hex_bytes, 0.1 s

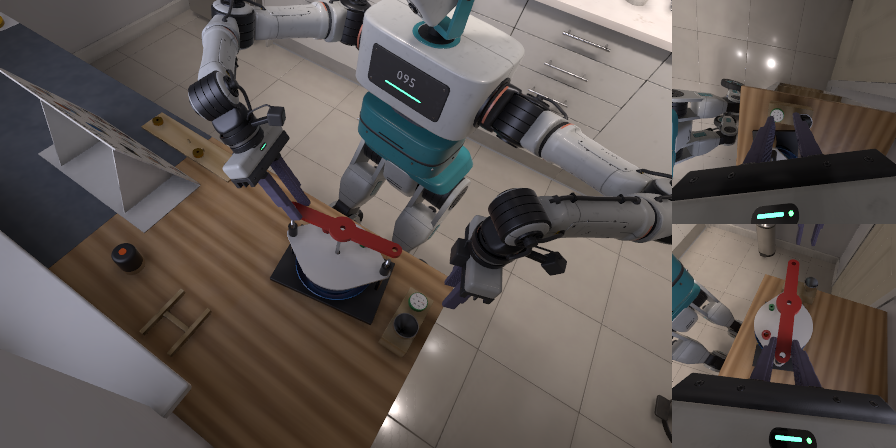R -23 623 432, 53 82 -23, -40 0 -92, 27. L 273 650 273, 0 100 0, -26 0 -97, 34. Base. Camera 1647, 7 84 54, 100 -8 0

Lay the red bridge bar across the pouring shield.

7E77FA820800800800FF0800800800800800800BC3800800800
